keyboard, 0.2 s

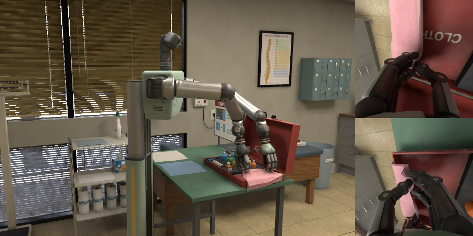R 383 556 1614, 13 94 -30, -37 33 87, 0, tips 0 -11 146, 23 -4 144, 0 6 149, -23 -3 145. L 548 565 1674, 14 94 -31, -36 34 87, 0, tips 0 9 146, 23 2 145, 0 -8 149, -23 1 145. Base. Camera 631, 0 15 99, 100 0 0

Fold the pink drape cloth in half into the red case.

R> s2 L> r1 s1
